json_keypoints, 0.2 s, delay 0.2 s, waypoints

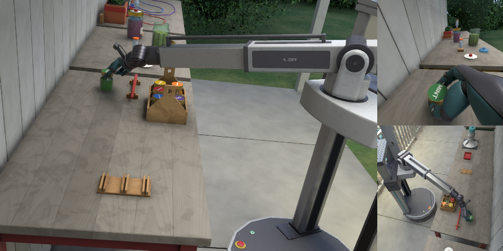R 663 -721 876, 61 -34 -72, -48 -87 0, 41, tips 15 17 122, 23 74 123, 6 74 122, -9 31 75, -17 31 66. Base. Camera 1139 926 1523, -43 -78 -45, -90 42 12
{"arm": {"points": [590.7, -680.6, 962.4, 678.2, -694.1, 875.8, 648.5, -747.8, 875.8], "thumb": [15.0, 17.5, 121.6], "index": [23.4, 74.2, 122.5], "middle": [5.9, 73.6, 122.3], "ring": [-8.9, 30.7, 75.3], "little": [-17.3, 31.1, 66.2]}, "base": [0.0, 0.0, 0.000]}

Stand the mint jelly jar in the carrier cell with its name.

{"arm": {"points": [548.0, -608.5, 1032.7, 628.0, -640.9, 946.1, 599.1, -677.9, 946.0], "thumb": [17.2, 39.2, 116.7], "index": [22.4, 63.5, 120.8], "middle": [5.6, 63.3, 119.5], "ring": [-8.7, 28.4, 67.3], "little": [-15.5, 30.6, 59.3]}, "base": [-0.5, 0.5, 0.000]}
